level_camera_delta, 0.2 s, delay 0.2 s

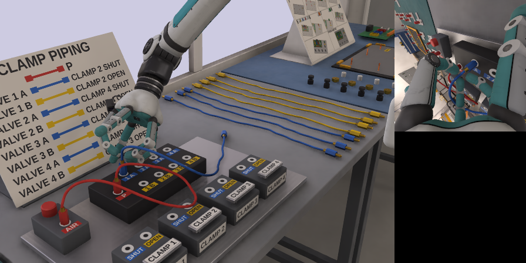R -161 464 805, -32 67 -67, 94 28 -17, 20, tips 0 -17 133, 111 -36 131, 13 15 134, -10 13 133, -111 -36 131. Base. Camera 558, 0 45 89, 100 1 0

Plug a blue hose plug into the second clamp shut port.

R503487501511479477499t500500500i502499499m497499498r500500499l497499497 B500500500
